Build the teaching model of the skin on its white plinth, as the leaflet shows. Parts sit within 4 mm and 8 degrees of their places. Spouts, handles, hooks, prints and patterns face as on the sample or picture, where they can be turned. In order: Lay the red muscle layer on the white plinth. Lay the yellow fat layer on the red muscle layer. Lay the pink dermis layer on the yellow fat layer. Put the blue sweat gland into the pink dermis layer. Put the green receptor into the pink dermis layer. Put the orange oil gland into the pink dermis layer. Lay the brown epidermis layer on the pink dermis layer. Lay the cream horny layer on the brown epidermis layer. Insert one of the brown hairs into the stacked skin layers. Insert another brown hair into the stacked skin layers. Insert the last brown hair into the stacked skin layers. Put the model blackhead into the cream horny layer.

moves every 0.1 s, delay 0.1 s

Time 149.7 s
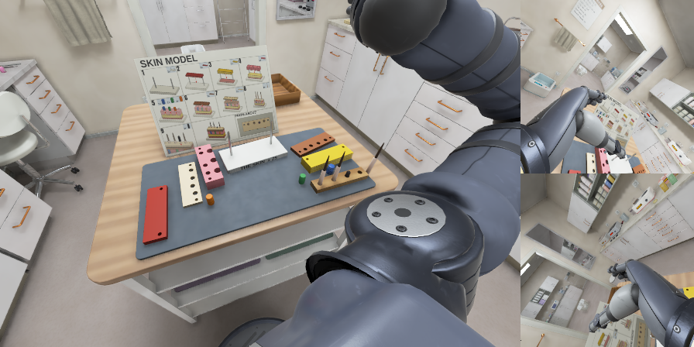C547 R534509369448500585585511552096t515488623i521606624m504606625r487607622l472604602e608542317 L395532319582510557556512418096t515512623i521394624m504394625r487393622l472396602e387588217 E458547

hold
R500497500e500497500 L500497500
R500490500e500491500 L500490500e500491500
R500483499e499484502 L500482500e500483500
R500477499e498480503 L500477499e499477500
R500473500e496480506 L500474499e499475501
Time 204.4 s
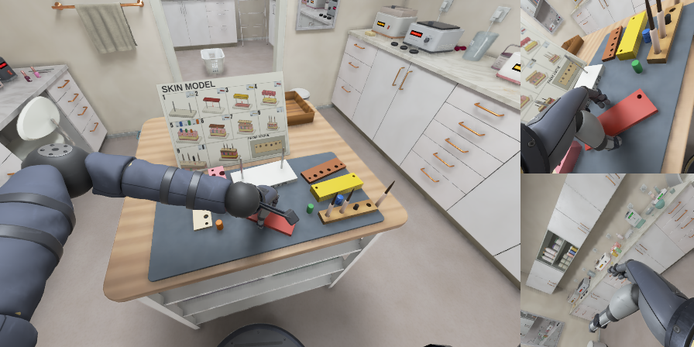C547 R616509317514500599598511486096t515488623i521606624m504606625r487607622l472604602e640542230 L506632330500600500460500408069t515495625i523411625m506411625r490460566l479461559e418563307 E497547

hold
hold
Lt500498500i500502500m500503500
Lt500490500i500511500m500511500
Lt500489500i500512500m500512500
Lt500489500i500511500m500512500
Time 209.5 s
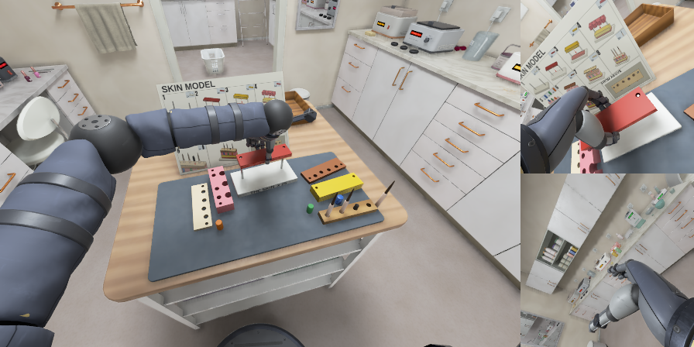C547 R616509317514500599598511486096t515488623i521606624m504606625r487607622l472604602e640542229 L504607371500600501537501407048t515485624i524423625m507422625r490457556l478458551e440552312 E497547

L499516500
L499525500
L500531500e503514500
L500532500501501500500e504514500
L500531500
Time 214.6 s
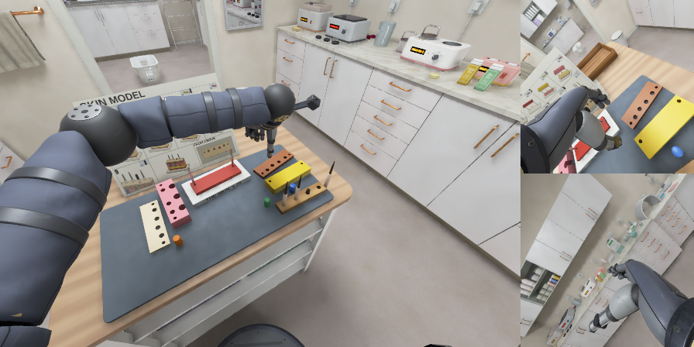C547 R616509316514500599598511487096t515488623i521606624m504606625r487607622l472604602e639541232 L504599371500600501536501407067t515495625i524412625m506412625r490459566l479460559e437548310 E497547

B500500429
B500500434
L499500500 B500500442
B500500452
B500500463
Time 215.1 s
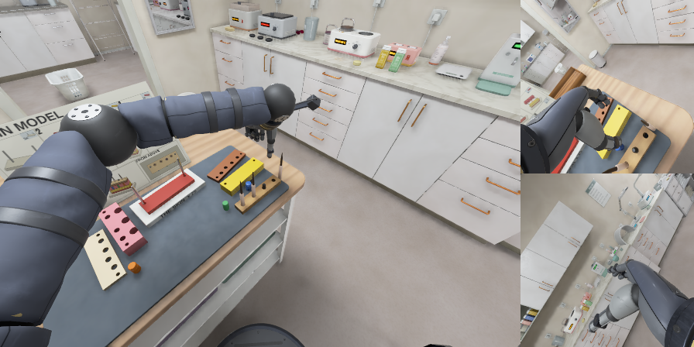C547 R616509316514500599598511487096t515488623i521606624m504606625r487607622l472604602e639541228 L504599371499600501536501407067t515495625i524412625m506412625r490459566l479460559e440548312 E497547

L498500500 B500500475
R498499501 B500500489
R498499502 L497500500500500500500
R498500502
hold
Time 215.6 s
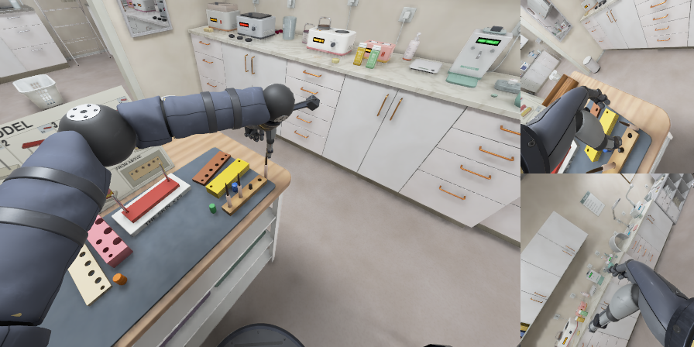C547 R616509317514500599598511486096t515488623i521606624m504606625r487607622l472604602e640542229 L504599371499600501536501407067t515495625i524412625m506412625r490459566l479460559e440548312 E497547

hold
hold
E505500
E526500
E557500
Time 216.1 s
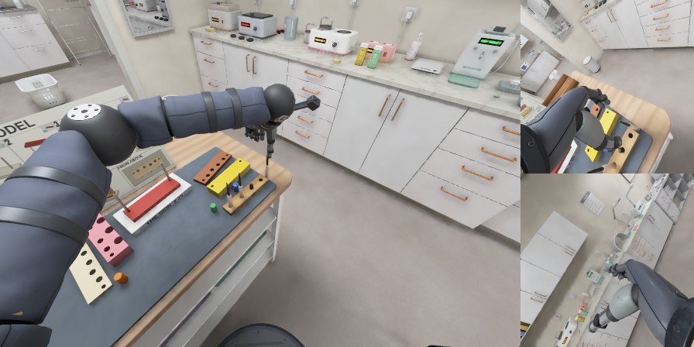C547 R616509316514500599598511486096t515488623i521606624m504606625r487607622l472604602e640542229 L504599371499600501535501406067t516495625i524412625m506412625r490459566l479460559e440548312 E497547

E584500
E594500
E581500
E552500
hold
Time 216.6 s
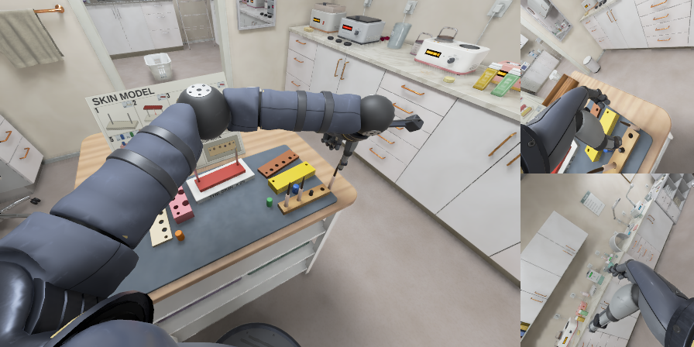C547 R642509262553500585584511447096t515488623i521606624m504606625r487607622l472604602e628542173 L563599358500600501494501400067t516495625i524412625m506412625r490459566l479460559e480548331 E521547

hold
hold
hold
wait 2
L495503502500497500500i500499500m500499500
L490508505500494500500
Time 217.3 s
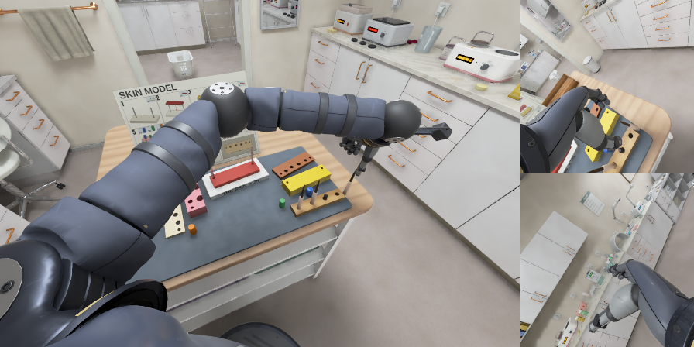C547 R644509254558500581581511442096t515488623i521606624m504606625r487607622l472604602e625542166 L570599355500600501488501401067t516495625i524412625m506412625r490459566l479460559e485548332 E525547

L484513508500490500500
L479517510500486500500
L475520512499484500500
L473521513499483500500
L473522513500482500500e491510503
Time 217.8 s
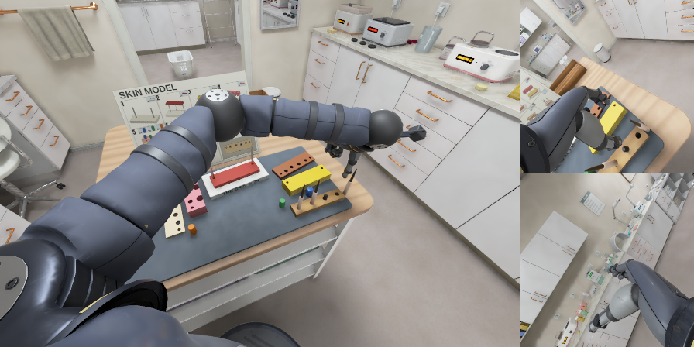C547 R644509254558500581581511442096t515488623i521606624m504606625r487607622l472604602e625542166 L560606359500600501509501400068t516495625i524411625m506411625r490459566l479460559e482552334 E525547

L473522513500482500500e491509503
L474520512500484500500
L477518511499485500500
L482514509499488500500
L488509506500493500500
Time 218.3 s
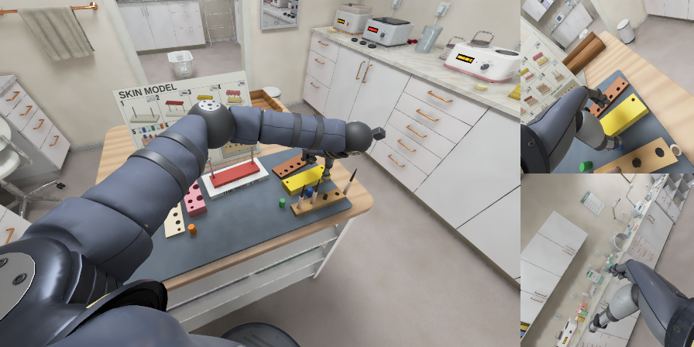C547 R644509254558500581581511442096t515488623i521606624m504606625r487607622l472604602e625542166 L546617366500600500540500408068t516495625i524411625m506411625r490459566l479460559e476558335 E525547

L494505502500496500500
hold
hold
hold
L499506501
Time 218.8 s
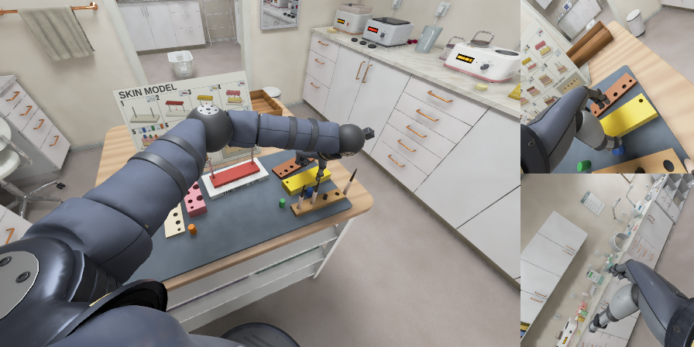C547 R644509254558500581581511442096t515488623i521606624m504606625r487607622l472604602e625542166 L543620367500600500547500412068t516495625i524411625m506411625r490459566l479460559e475560335 E525547

L499513502
L498520501501500501500
L498523501
L499518501
L499512500
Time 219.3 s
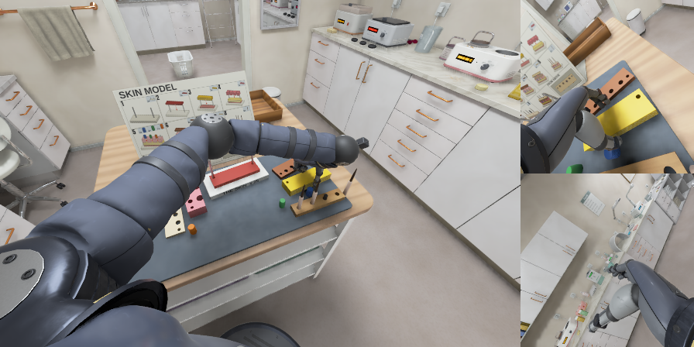C547 R644509254558500581581511442096t515488623i521606624m504606625r487607622l472604602e625542166 L542629368499600501547501412068t516495625i524411625m506411625r490459566l479460559e476564335 E525547

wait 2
L500500500
hold
L500500500t499496500i500504500m500504500
Lt499489500i500512500m500512500
Lt500489500i500512500m500512500
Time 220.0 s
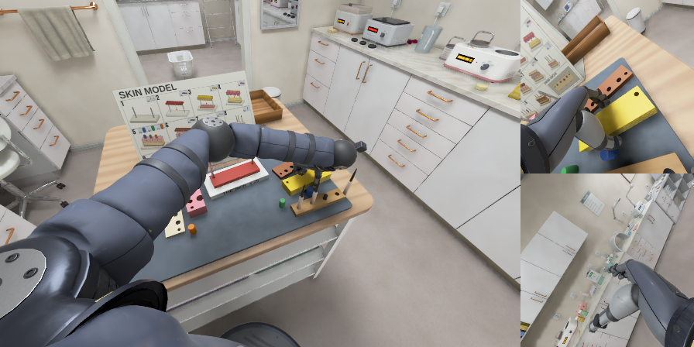C547 R644509254558500581581511442096t515488623i521606624m504606625r487607622l472604602e625542166 L542631368499600501547501412067t515494625i524412625m506412625r490459566l479460559e476566334 E525547

Lt500489500i500510500m500510500
Lt501496500i500501500m500501500r500500499
Lt501483498i499505499m500505498r500500497l500500498
Lt502471494i499511498m500511496
Lt502470493i499513498m500513496r500500497l501500497
Lt502468492i499518497m499517496r500500497
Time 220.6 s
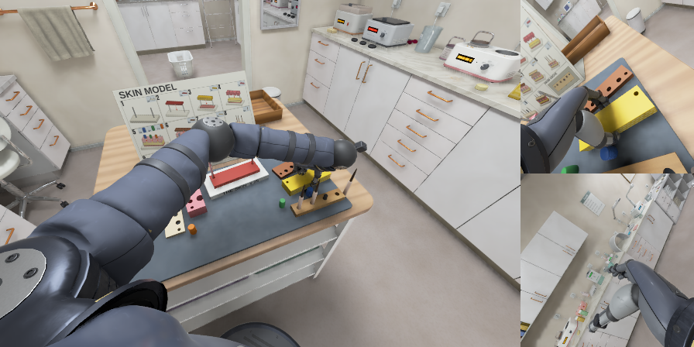C547 R644509254558500581581511442096t515488623i521606624m504606625r487607622l472604602e625542166 L542631368499600501547501412048t515485625i524421625m506421625r490459564l478460558e476566334 E525547

Lm499518496r500500497l501499498
Lt502469492i498518497r500500497l500500498
Lt502470492i498517497m500516495r500500497l500500498
Lt502472494i498515498m500515496l500500498
L500498500t502471493r500499497l500499498e500496500
L500492500t503468492i499516497m499516496l500499498e499492501
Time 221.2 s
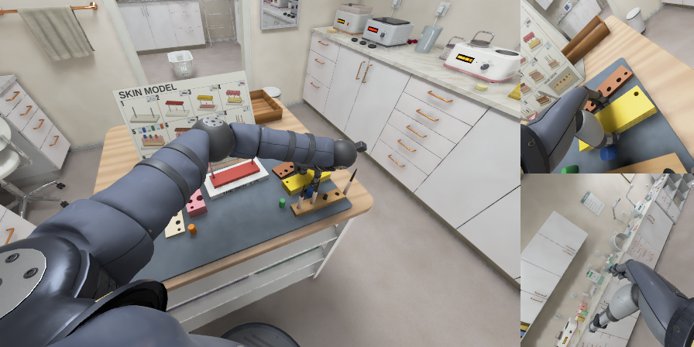C547 R644509254558500581581511442096t515488623i521606624m504606625r487607622l472604602e625542166 L542631368499600501547501412048t515485625i524422625m507422625r490460559l479460554e476566334 E525547

L498484500i499517497l500499498
L490474500m499516495r499499499
L481467501r499499499l500499499
L469469503
L459476503e459483508
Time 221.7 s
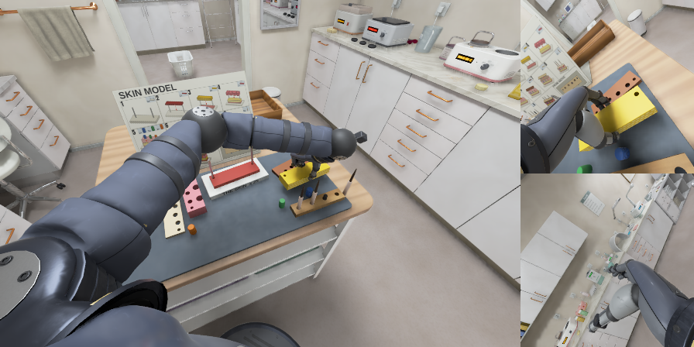C547 R644509254558500581581511442096t515488623i521606624m504606625r487607622l472604602e624542166 L538621368500600501547501412048t515485625i524422626m506422625r490458557l478459551e470560336 E525547

Re500500500 L455479503
L455479504
L455478503
L454480503499501500500
L455479503
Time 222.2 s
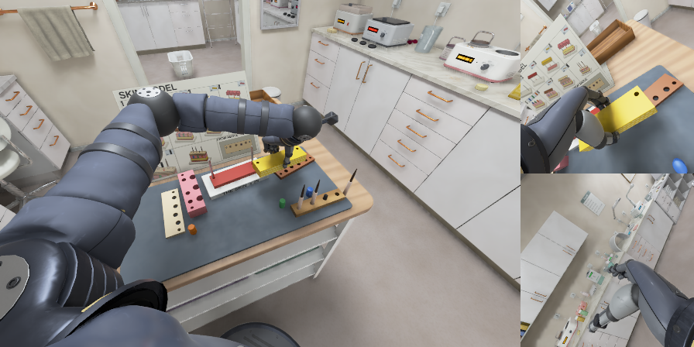C547 R644509254558500581581511442096t515488623i521606624m504606625r487607622l472604602e625541165 L517610369500600501547501412048t515485625i524422626m506422625r490458556l478458551e446552338 E525547

L455479503
L455479503e459490488
L456480503e458489485
L458485503
L463491503
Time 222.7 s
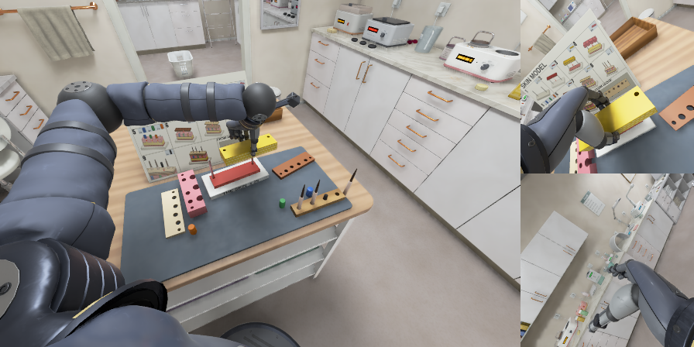C547 R644509254558500581581511442096t515488623i521606624m504606625r487607622l472604602e625542166 L492599371500600500546500411048t515485625i524422626m506422625r490458556l478458551e422547332 E525547

L477502502
L491511501
L498510500
hold
hold
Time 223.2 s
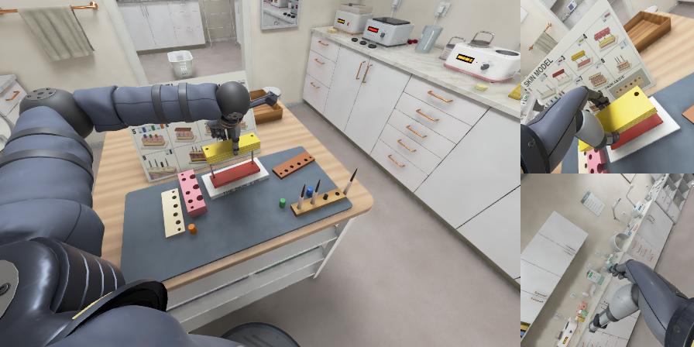C547 R644509254558500581581511442096t515488623i521606624m504606625r487607622l472604602e625542166 L479599372500600500546500411048t515485625i524422626m506422625r490458556l478458551e412549327 E525547

hold
hold
L500501499501500500500
L500503498
L500505498501499500500
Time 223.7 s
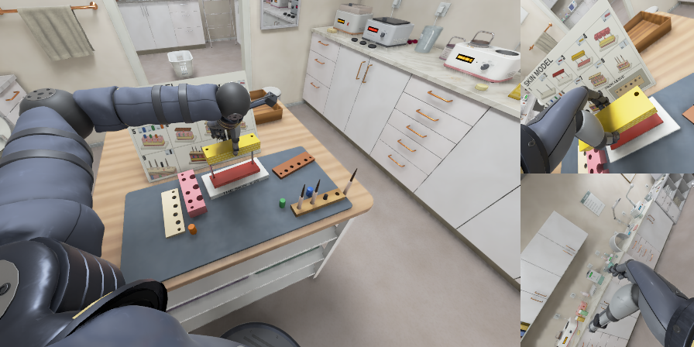C547 R644509254558500581581511442096t515488623i521606624m504606625r487607622l472604602e625541166 L479599371500600501546501411048t515485625i524422626m506422625r490458556l478458551e412549327 E525547

L500505499
L500505499
L500505499
L500505500t502467492r500499499
L500504500
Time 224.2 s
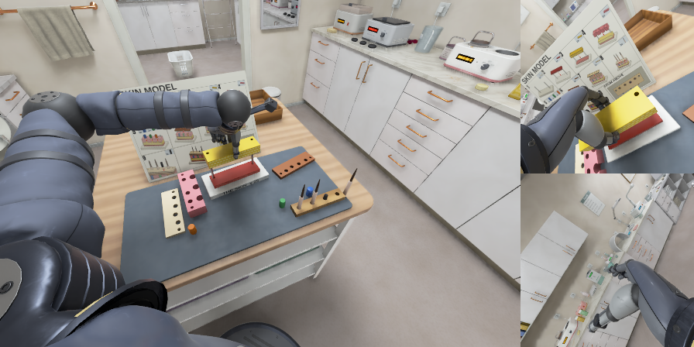C547 R644509254558500581581511442096t515488623i521606624m504606625r487607622l472604602e625541166 L479602371500600501547501412048t515485625i524422626m506422625r490458556l478458551e412550327 E525547

L500503500
hold
hold
L500500499
L500505499
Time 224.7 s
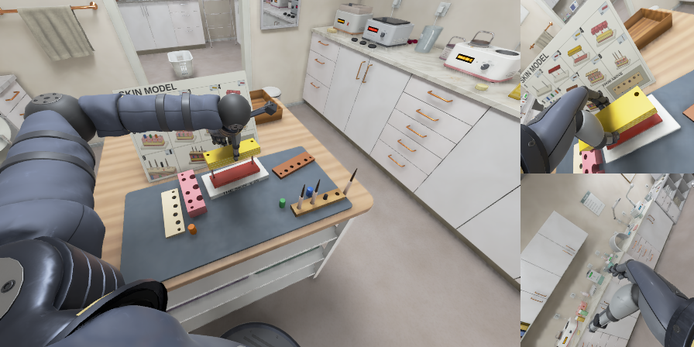C547 R644509254558500581581511442096t515488623i521606624m504606625r487607622l472604602e625541166 L479604371500600501547501412048t515485625i524422626m506422625r490457556l478458551e412551327 E525547

L500512500
L500520500500500499500
L500526500e500507500
L500528499e502506501
L500526499500501500500
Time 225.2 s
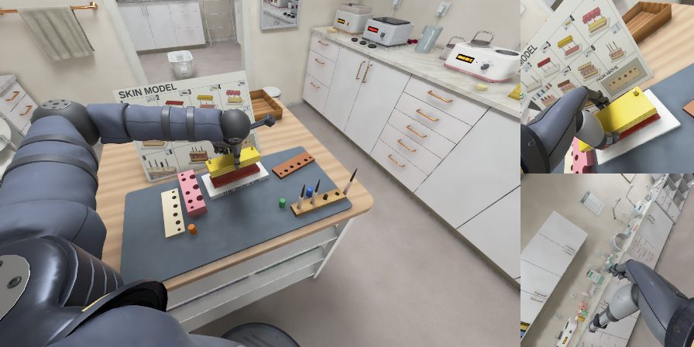C547 R644509254558500581581511442096t515488623i521606624m504606625r487607622l472604602e625542166 L479614371501600501547501412048t515485625i524422626m506422625r490457556l478458551e412554328 E525547

L500521499
L500514499
L500506499
hold
hold
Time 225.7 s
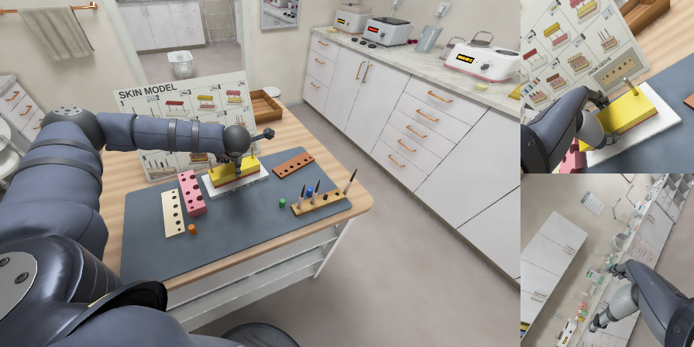C547 R644509254558500581581511442096t515488623i521606624m504606625r487607622l472604602e625541166 L479623371501600501546501411048t515485625i524422626m506422625r490457556l478458551e413557328 E525547

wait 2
Lt501483497i499509499m500508498
Lt500499500i500501500m500501500
Lt500502500i500498500m500499500
L500500500t500503500i500497500m500498500
Lt500503500i500497500m500497500
Lt500508500i500493500m500492500r500501502l500501501
Li500493500m500492500r500503503l501502505
Lt500505500m500495500r500502506l500501503
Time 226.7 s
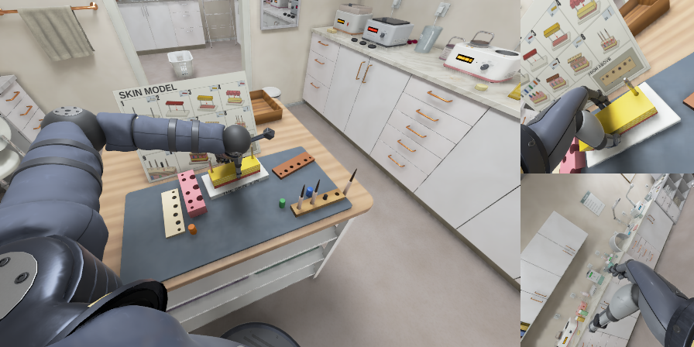C547 R644509254558500581581511442096t515488623i521606624m504606625r487607622l472604602e625541166 L479623371501600501546501411061t515492625i524416626m506416626r490458557l478459551e413557328 E525547

Lr500501504l501502506
hold
Lt500499500r500500502
Lr500500502l500500502
Lr500500502
Lr500500502
Lr500500502
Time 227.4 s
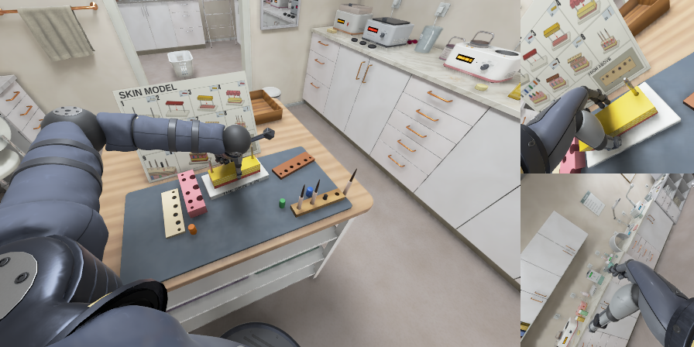C547 R644509254558500581581511442096t515488623i521606624m504606625r487607622l472604602e625541166 L479623371501600501546501411067t515494625i524412626m506412626r490460563l478461559e413557328 E525547

L500495500t500499500m500501500r500500502
L500486500t501489500i499505500m500506499r500499500l501500499
L500474500t500498500i500501500m500502500r500500501l501500500
L499463500t501488499i499506500m500507499r500500499l501500499
L496463498499504500500t500503499i500500499m500498500r500501501l500500501
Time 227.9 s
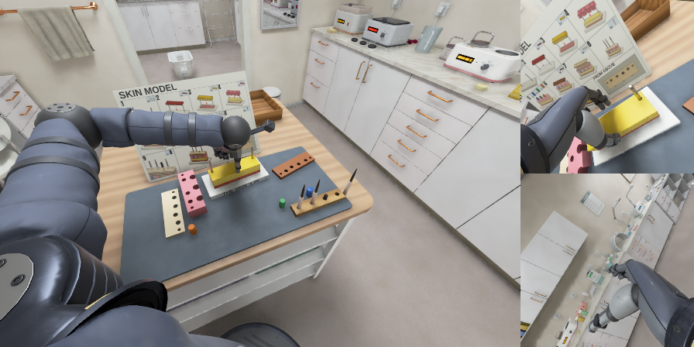C547 R644509254558500581581511442096t515488623i521606624m504606625r487607622l472604602e625541166 L479615371501600501546501411058t515489625i523415626m506416625r490459565l479461559e412555328 E525547

L491474495499512500500t500503500r500500501
L487486493500517500500i501498500e473493482
L485493492500518500500e470496479
L485495492500518500500e472500478
L486496493500519500500e472502476
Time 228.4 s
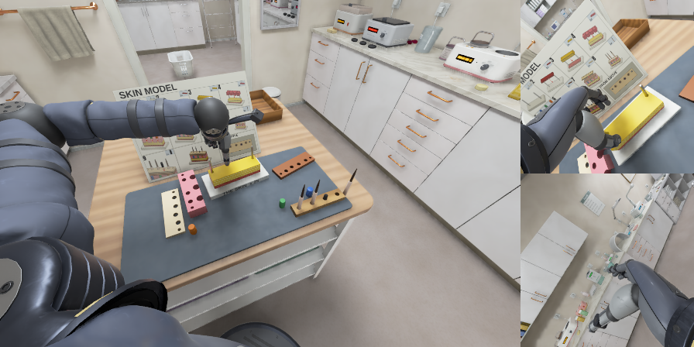C547 R644509254558500581581511442096t515488623i521606624m504606625r487607622l472604602e625541166 L473604368501600501522500402062t515491625i524415625m506414625r490460566l479461560e402551320 E525547

L486497493500519500500e474502475
L486496492499519500500e476501474
L486495492499519500500
L486496492500518499500
L485496493500518499500
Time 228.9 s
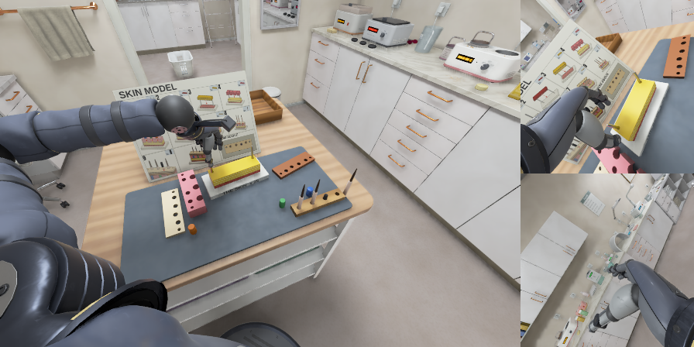C547 R644509254558500581581511442096t515488623i521606624m504606625r487607622l472604602e625541166 L465602364501600500486500401062t515492625i524415626m506414625r490460566l479461560e388552307 E525547

L485496493500519500500
L485496493500519500500
L486496492500518500500
L486496492500518500500
L486496493500519500500
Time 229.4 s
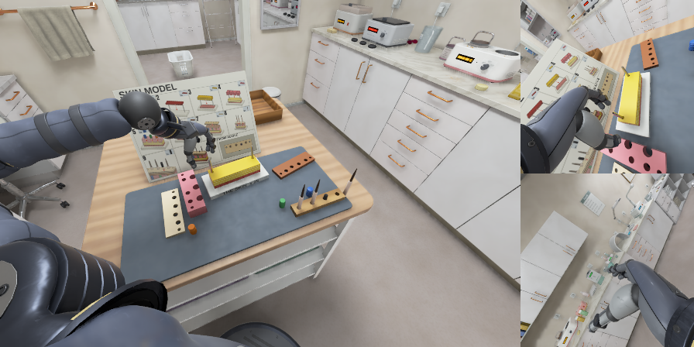C547 R644509254558500581581511442096t515488623i521606624m504606625r487607622l472604602e625541166 L457600359501600500453500412062t515492625i524415626m506414625r490460566l479461560e380554293 E525547

L486496493500519500500
L485496493500519500500
L485497492500519501500
L486498492500519500500
L486506493500518500500
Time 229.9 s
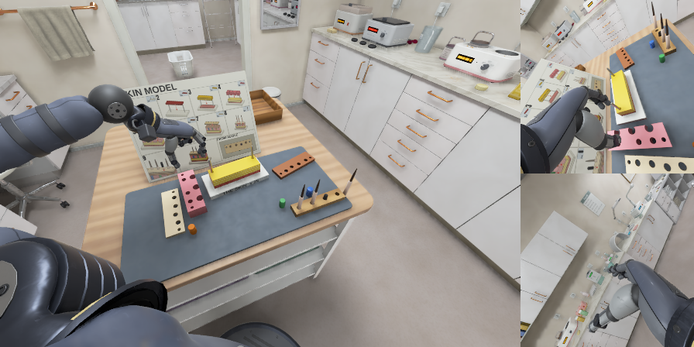C547 R644509254558500581581511442096t515488623i521606624m504606625r487607622l472604602e625541166 L450598355501600499427500431062t515492625i524415626m506414625r490460566l479461560e376555284 E525547

L486518493500517500500
L490531494500514500500
L493540496500509500500
L497538498500505501500
L499529499
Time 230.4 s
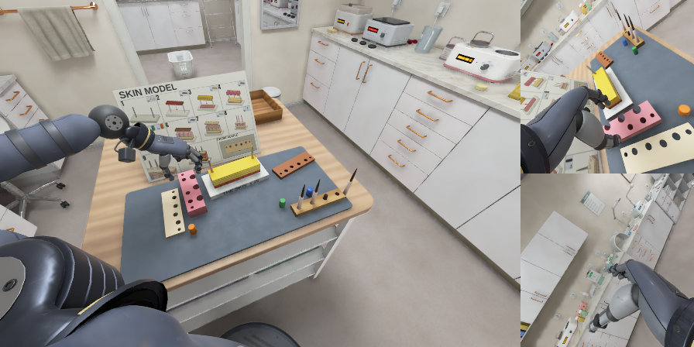C547 R644509254558500581581511442096t515488623i521606624m504606625r487607622l472604602e625541166 L444612352501600499411500454062t515492625i524415626m506414625r490460566l479461560e375555280 E525547

L500518500
L500508500
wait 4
L500499500
L501499500
hold
